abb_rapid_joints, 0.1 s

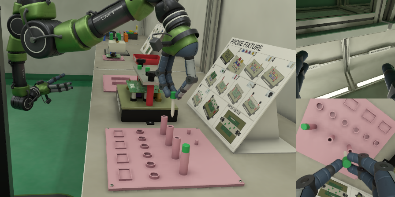R joints 27 9 110 -16 -84 -157, 491 -463 149, -1 2 -100, -60 80 2, 6, tips 0 -13 145, 12 11 146, -12 10 147. L joints -8 -20 22 -113 -108 93, 148 364 -28, 91 27 31, -33 94 14, 126, tips 0 75 145, 12 -74 147, -12 -74 147. Torso joints 709. Base. Camera 312 -1118 325, 17 95 -28, 99 -16 6
T_ROB_R: MoveAbsJ [27.2,9.4,110.2,-15.7,-83.8,-157.2], vmax, fine, tool0;
T_ROB_R: g_MoveTo 6.1;
T_ROB_R: Set_thumb [0.0,-12.8,145.0];
T_ROB_R: Set_index [11.5,11.4,146.5];
T_ROB_R: Set_middle [-11.5,9.6,146.8];
T_ROB_L: MoveAbsJ [-8.4,-19.7,22.1,-113.4,-107.8,93.4], vmax, fine, tool0;
T_ROB_L: g_MoveTo 126.1;
T_ROB_L: Set_thumb [0.0,75.1,145.5];
T_ROB_L: Set_index [11.5,-74.0,146.6];
T_ROB_L: Set_middle [-11.5,-74.0,146.6];
Set_torso [708.7];
Set_base [0.0,0.0,0.0];

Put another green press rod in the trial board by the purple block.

T_ROB_R: MoveAbsJ [19.6,7.0,118.1,-18.7,-90.7,-154.9], vmax, fine, tool0;
T_ROB_R: g_MoveTo 0.0;
T_ROB_R: Set_thumb [0.0,-7.7,143.1];
T_ROB_R: Set_index [11.5,8.3,145.2];
T_ROB_R: Set_middle [-11.5,5.6,145.5];
T_ROB_L: Set_thumb [0.0,75.2,145.4];
T_ROB_L: Set_index [11.5,-74.1,146.5];
T_ROB_L: Set_middle [-11.5,-74.1,146.5];
Set_base [-0.2,0.1,0.0];
